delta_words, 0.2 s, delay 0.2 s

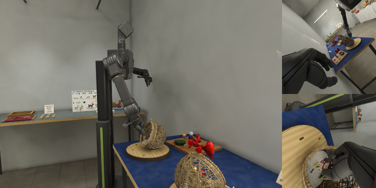R 9 350 1131, 59 81 5, -30 16 94, 6, tips 12 27 104, 13 54 105, 5 37 53, -9 36 47, -18 35 43. L 67 107 1967, 10 91 -41, -23 42 88, 22, tips 12 -22 104, 20 -56 106, 5 -57 105, -8 -34 56, -18 -33 50. Base. Camera 473, 0 10 100, 100 2 0

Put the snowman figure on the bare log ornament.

R right 20 down 10 away 5 tipaway 2 close 6t501509497i501491497m500500501r500499499l500500500 L right 0 open 1t500500500i500499500m500500500r500500499l500500500 B500500500
